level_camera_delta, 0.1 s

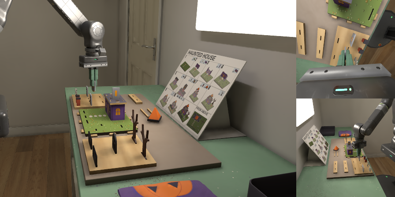R -226 256 1169, 0 100 0, -77 0 -64, 3. Base. Camera 366, 1 26 97, 100 -4 0

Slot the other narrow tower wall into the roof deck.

R528484461500464500497
